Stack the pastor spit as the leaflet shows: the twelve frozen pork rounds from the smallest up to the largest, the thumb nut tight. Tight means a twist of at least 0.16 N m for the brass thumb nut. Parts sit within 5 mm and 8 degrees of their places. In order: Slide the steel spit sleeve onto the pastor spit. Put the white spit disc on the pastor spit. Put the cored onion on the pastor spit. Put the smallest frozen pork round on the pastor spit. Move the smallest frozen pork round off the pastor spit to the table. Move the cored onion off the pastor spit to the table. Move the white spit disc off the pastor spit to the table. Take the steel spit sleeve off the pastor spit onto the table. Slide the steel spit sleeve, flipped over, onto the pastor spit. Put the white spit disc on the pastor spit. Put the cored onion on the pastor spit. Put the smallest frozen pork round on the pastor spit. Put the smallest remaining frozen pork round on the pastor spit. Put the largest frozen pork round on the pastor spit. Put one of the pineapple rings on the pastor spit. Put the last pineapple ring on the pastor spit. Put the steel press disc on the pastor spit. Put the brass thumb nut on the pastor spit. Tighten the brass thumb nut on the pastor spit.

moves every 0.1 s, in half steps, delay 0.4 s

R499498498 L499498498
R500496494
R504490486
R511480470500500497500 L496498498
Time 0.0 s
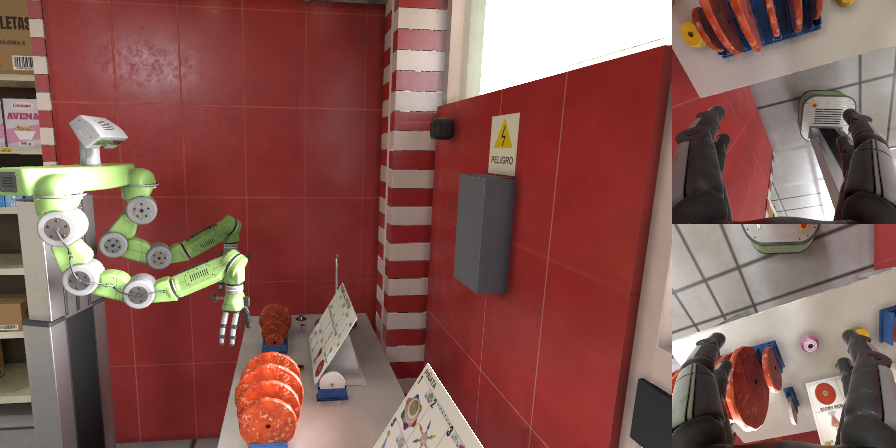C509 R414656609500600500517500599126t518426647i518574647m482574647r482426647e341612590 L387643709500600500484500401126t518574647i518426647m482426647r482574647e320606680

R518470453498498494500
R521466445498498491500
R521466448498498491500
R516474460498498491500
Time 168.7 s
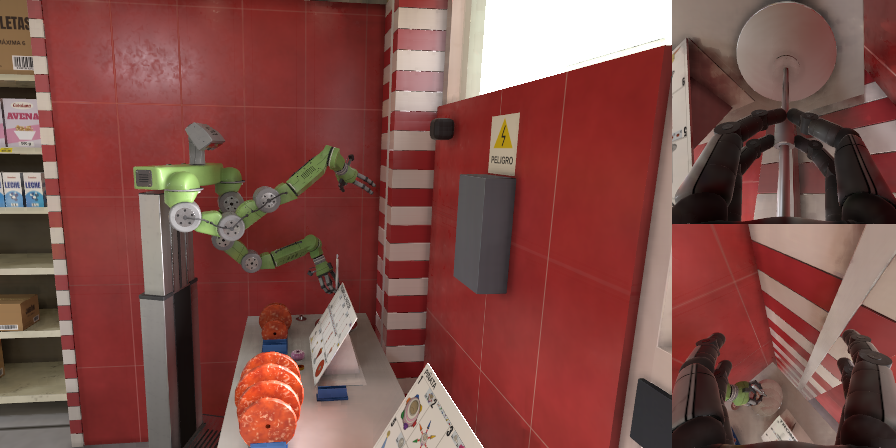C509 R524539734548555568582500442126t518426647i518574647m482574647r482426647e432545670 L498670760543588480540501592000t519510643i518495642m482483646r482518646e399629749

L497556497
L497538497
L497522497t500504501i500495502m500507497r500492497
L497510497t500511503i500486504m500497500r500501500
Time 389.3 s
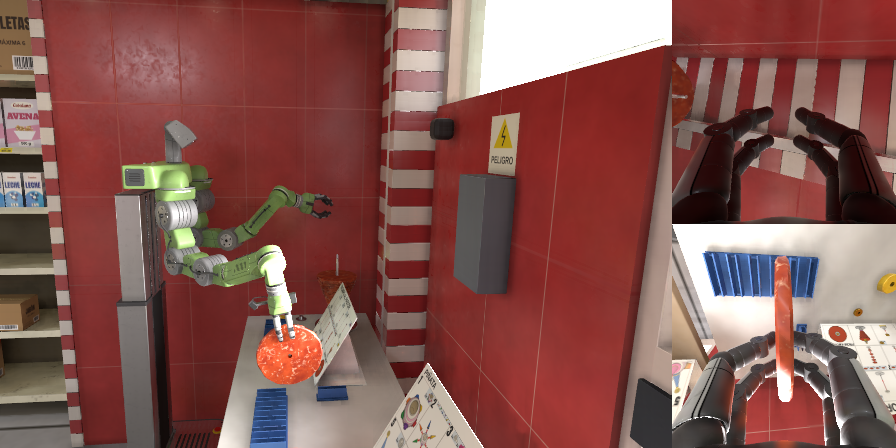C509 R464639574518597513482490598008t519489645i518513646m482512646r482488646e393599611 L490564750581526552522403514023t519519646i518480647m482480647r482520647e381598731

R528460600528494484500
R523462601528494484500
R522462605529494485500
R519464605529494485500
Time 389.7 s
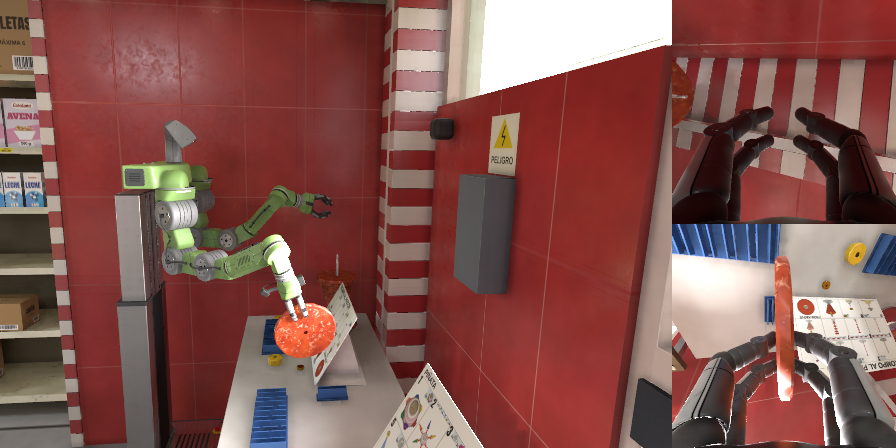C509 R472630593529591529475478594008t519489645i518513646m482512646r482488646e393597616 L490564750581526552522403514023t519519646i518480647m482480647r482520647e381598731

R516464605531494487500
R515466606531494490500
R512466606532496491500
R512466606532498491500
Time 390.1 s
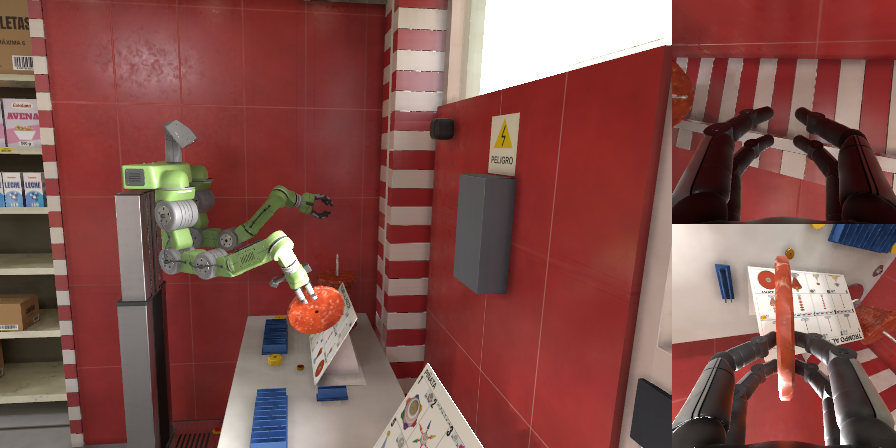C509 R478623615536581546468464588008t519489645i518513646m482512646r482488645e391597622 L490564750581526552522403514023t519519646i518480647m482480647r482520647e381598731

R509468606533496493500
R507468607534496494500t500529482i500456468r500542470
R506468608536498496500
R505470607536498496500
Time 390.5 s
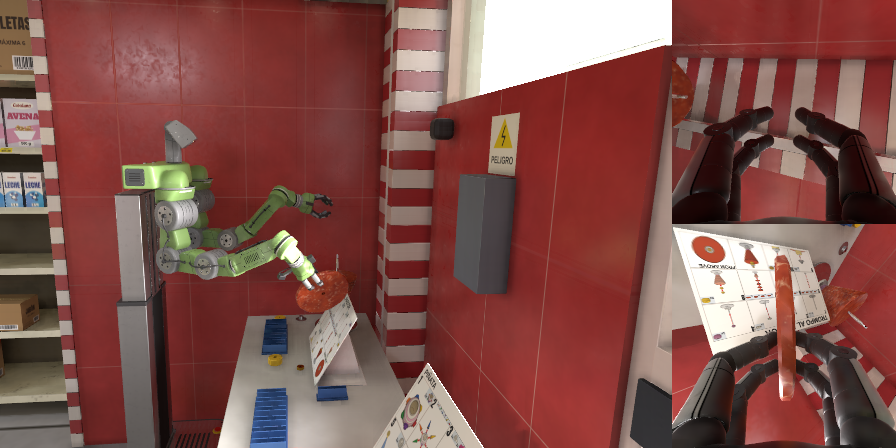C509 R482616638540567563462450578008t519489645i518513646m482512646r482488645e390599627 L490564750581526552522403514023t519519646i518480647m482480647r482520647e381598731

R505470607537498497500
R505472607540498500500
R504476610539500503500
R506480608541500505500
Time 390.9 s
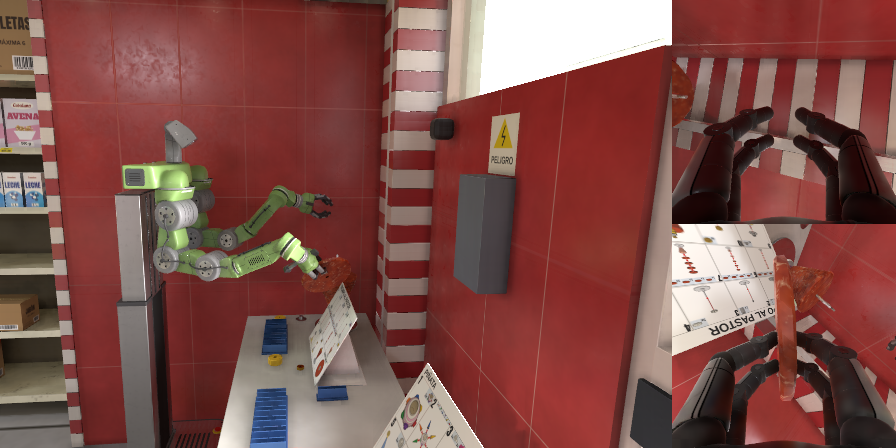C509 R485610660540550577459435564008t519489645i518513646m482513646r482489645e388602632 L490564750581526552522403514023t519519646i518480647m482480647r482520647e381598731

R506484605541500507500
R509486603540500510500
R511492602540500513500t500528483i500455467m500456467r500541471
R512500597539500514500
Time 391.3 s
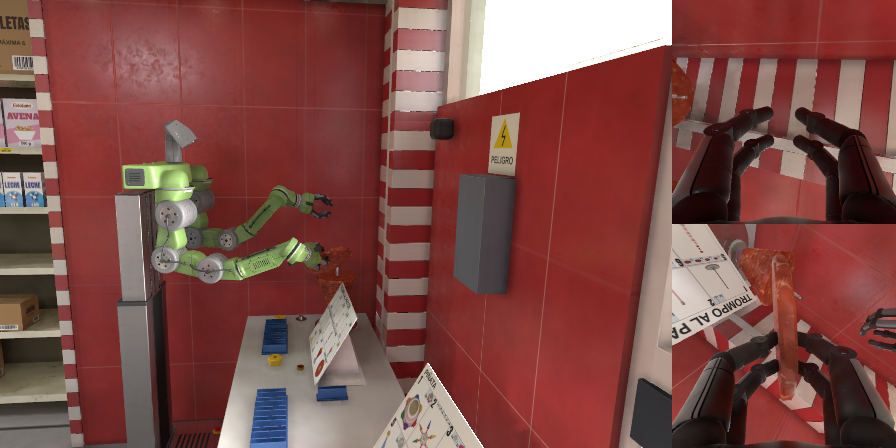C509 R487605684539529587459420545008t519489645i518513646m482513646r482489645e388606638 L490564750581526552522403514023t519519646i518480647m482480647r482520647e381598731

R515508595536502517500
R517516593535502520500
R517524593534502521500e528508539
R517532593531502521500t499527484i500455465r500540472e532504541
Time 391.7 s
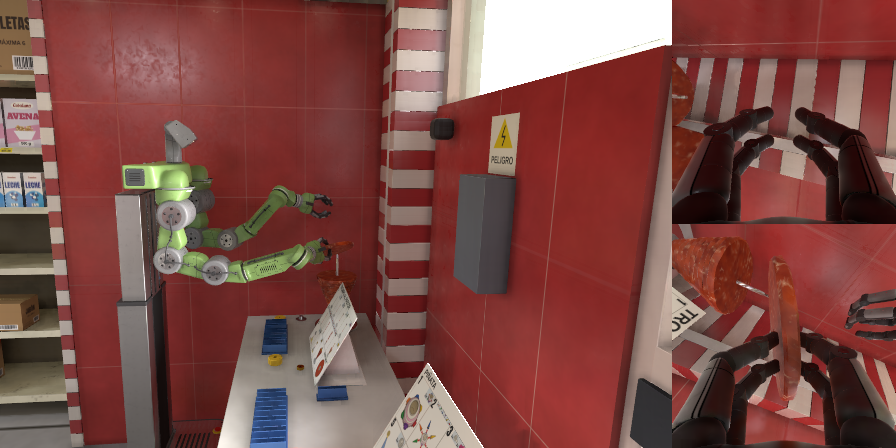C509 R489603706537508593466408521008t519490645i518513646m482513646r482489645e389609644 L490564750581526552522403514023t519519646i518480647m482480647r482520647e381598731

R514534580526502518500e531504539 Le498494501
R507530563519502516500
R501518541513500510500
R498510523510500505500t500527484i500454465m500455466r500539474
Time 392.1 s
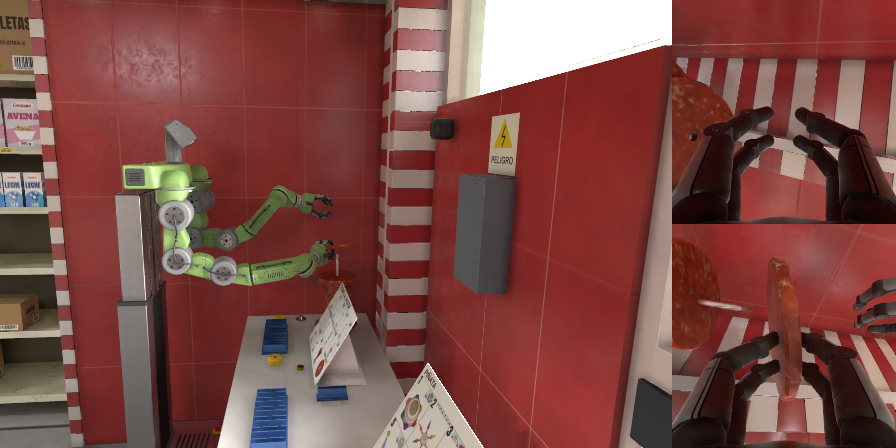C509 R493607726537491592480402498008t519490644i518514647m482513646r482489644e394612651 L490564750581526552522403514023t519519646i518480647m482480647r482520647e381598731

R498502507
hold
R497494500
R497494500
